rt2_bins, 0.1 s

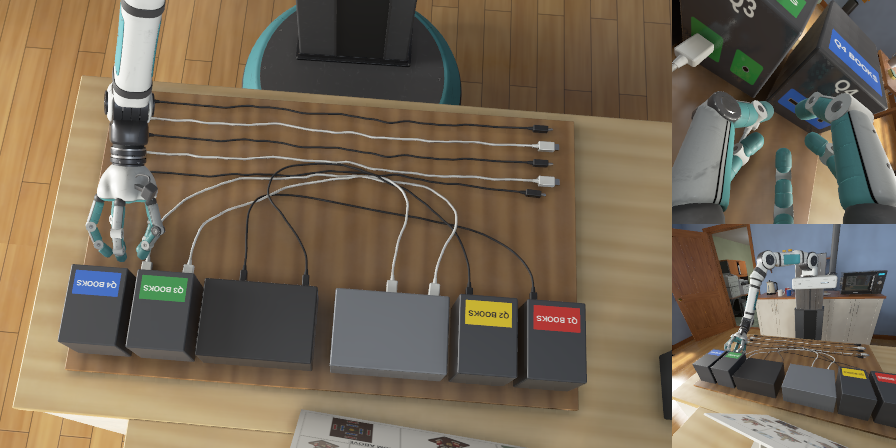R 700 -358 58, 87 0 -49, -15 -95 -27, 45, tips 0 -31 146, 30 -10 147, 18 25 146, -18 24 146, -29 -9 147. Base. Camera 1075 31 1412, -31 -2 -95, -7 100 0

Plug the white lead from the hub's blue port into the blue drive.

0 126 132 129 129 138 128 191 128 130 128 126 129 128 127 127 128 129 127 128 130 128 128 128 128 128
